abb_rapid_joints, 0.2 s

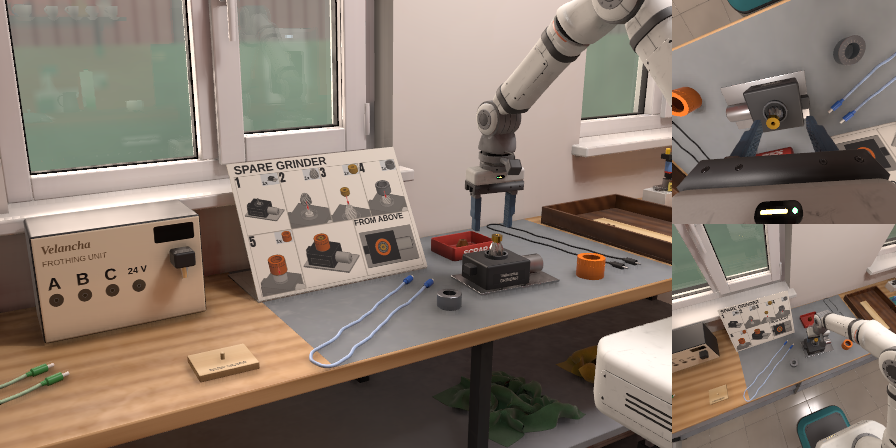R joints 1 35 98 -3 44 13, 633 -16 140, 7 -4 -100, 21 98 -2, 63. Torso joints 487. Base. Camera -434 893 525, 86 -44 -27, -46 -89 -2
MoveAbsJ [0.8,34.8,97.6,-2.9,43.9,13.3], vmax, fine, tool0;
g_MoveTo 62.8;
Set_torso [487.3];
Set_base [0.0,0.0,0.0];

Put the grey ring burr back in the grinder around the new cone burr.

MoveAbsJ [-2.6,32.0,103.1,-7.8,37.0,-6.1], vmax, fine, tool0;
g_MoveTo 74.5;
Set_base [0.1,0.0,0.0];
